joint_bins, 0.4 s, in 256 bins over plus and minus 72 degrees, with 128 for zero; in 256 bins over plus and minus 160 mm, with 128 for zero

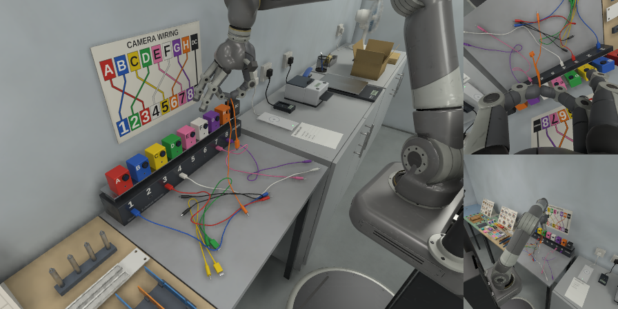R joints 30 28 71 90 -54 88 -54, 577 216 1197, 12 7 -99, 30 95 10, 0, tips 0 -12 159, 30 95 176, 0 7 161, -30 94 176. Torso joints 773. Base. Camera 1 725 1558, 59 -54 -60, -67 -75 1

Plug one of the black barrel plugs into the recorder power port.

128 122 132 119 127 141 122 0 128 128 128 128 128 128 128 128 128 128 128 128 128 128 128 128
